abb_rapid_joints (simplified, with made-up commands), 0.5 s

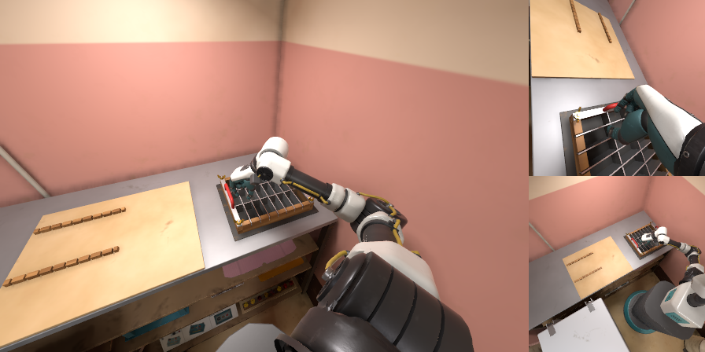R joints 7 61 121 64 -73 4, 449 -360 146, 0 0 -100, 91 41 0, 16, tips 15 25 124, 15 69 125, 6 43 74, -10 40 66, -22 39 59. Torso joints 358. Base. Head -45 38. Camera 65 -67 630, 53 -56 -64, -71 -70 2
MoveAbsJ [7.3,60.9,120.9,64.3,-72.7,3.9], v10, fine, tool0;
g_MoveTo 16.3;
Set_thumb [14.6,24.9,124.3];
Set_index [15.3,69.1,124.9];
Set_middle [5.8,43.4,73.8];
Set_ring [-10.2,40.3,66.2];
Set_little [-21.7,38.9,59.5];
Set_torso [357.5];
Set_base [0.0,0.0,0.0];
Set_head [-45.5,38.1];

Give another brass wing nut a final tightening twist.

MoveAbsJ [11.7,60.4,117.4,80.7,-77.8,-20.4], v150, fine, tool0;
g_MoveTo 16.2;
Set_thumb [14.7,24.9,124.3];
Set_index [15.2,68.7,124.9];
Set_middle [5.7,43.6,74.1];
Set_ring [-10.3,40.2,65.6];
Set_little [-21.4,38.9,59.4];
